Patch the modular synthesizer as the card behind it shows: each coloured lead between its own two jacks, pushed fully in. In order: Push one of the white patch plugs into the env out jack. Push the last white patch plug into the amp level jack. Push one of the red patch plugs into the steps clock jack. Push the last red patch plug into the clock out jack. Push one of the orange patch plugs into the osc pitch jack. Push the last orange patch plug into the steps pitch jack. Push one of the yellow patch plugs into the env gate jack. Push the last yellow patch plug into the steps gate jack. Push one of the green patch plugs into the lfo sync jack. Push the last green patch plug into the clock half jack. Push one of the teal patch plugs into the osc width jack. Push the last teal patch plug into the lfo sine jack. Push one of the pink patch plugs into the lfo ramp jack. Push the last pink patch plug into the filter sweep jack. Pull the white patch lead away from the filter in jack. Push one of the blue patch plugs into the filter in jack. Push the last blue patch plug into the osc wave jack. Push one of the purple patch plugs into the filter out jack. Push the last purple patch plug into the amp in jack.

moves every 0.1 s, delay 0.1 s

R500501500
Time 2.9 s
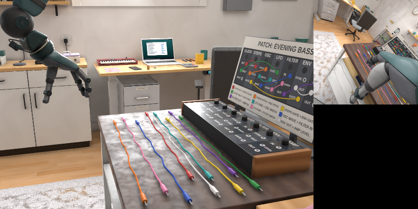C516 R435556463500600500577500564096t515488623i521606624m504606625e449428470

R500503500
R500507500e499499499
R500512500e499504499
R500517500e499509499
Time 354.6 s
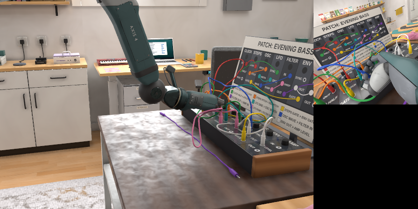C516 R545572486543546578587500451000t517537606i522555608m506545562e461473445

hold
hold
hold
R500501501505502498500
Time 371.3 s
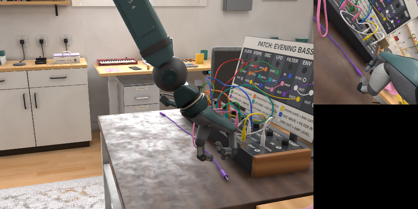C516 R537583410503598480597502523007t518529605i519560606m506544574e459458413

R506501499499498499500
R505501499498498499500
R505501498
R504501499
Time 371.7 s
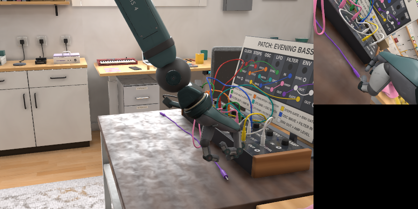C516 R539582410506597477597500525008t518531606i518563607m506544575e460459413

hold
R501501500499499500500
hold
R501501500
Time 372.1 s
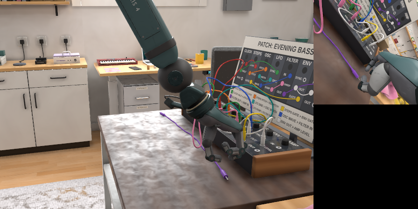C516 R540582409506597477597500526008t518531606i518563607m506544575e460460413

hold
hold
hold
R500502502503504500500
R500505505506507501500
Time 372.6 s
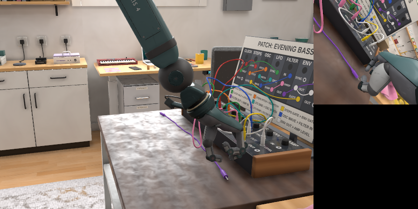C516 R541582409506597476596500527008t518531606i518563607m506544575e460460413

R500512506507508501500
R500520506507508501500
R501523504
R501521502
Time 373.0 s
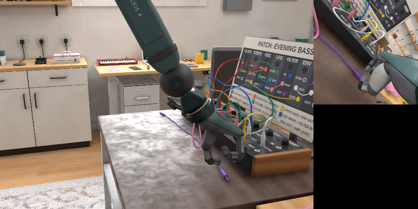C516 R540587412503599485599500516008t518531606i518563607m506544575e462463413

R500515500500500500500
R500509500
R500505500
hold
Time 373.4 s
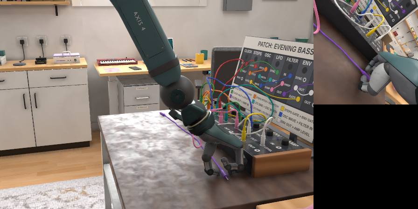C516 R541593412502599486599500515008t518531606i518563607m506544575e464468413

Ri500501501
Rt500505500i500496501
hold
hold
Ri501495500
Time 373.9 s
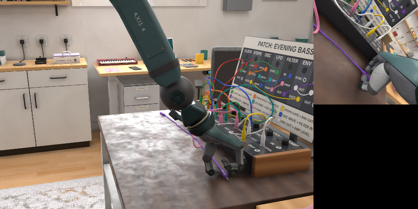C516 R541593412502599486599500515003t518534606i518561608m506544575e464468413

Rt500501500
Rt500501500i500495500
Rt500501498i500498499m500500499
Rt501508495i501493496m500500497
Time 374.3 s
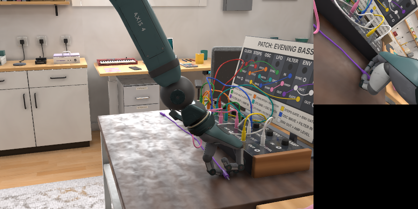C516 R541593412503599486599500515000t518535607i519557608m506544575e464468413

Rt502514491i503487492
Rt502515491i503486491m500500497
Rt502515492i503485491m500500497
Rt502515492m500500497
